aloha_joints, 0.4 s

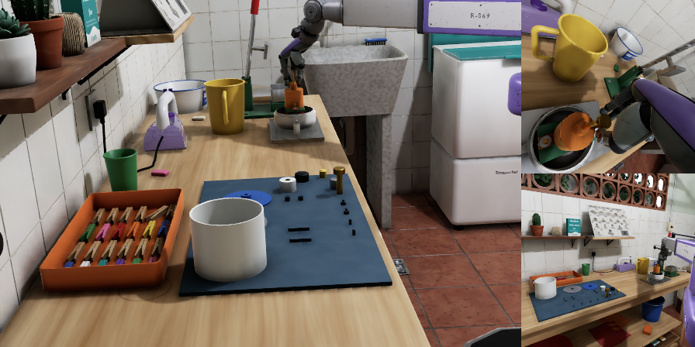R joints 70 91 204 -4 -58 7, 315 -735 145, -2 7 -100, 23 -97 -7, 21, tips 14 29 122, 24 65 123, 6 65 122, -8 28 68, -17 30 59. Torso joints 687. Base. Camera 1371 895 513, -47 -82 -32, -86 51 -6
[1.230, 1.582, 0.204, -0.069, -1.012, 0.123, 0.22, 0.014, 0.029, 0.122, 0.024, 0.065, 0.123, 0.006, 0.065, 0.122, -0.008, 0.028, 0.068, -0.017, 0.030, 0.059, 0.687, 0.000, 0.000, 0.000]

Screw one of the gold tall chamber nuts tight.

[1.333, 1.580, 0.250, 0.471, -1.242, -0.992, 0.25, 0.014, 0.029, 0.122, 0.024, 0.066, 0.123, 0.006, 0.066, 0.122, -0.008, 0.028, 0.068, -0.017, 0.030, 0.059, 0.687, 0.000, 0.000, 0.000]
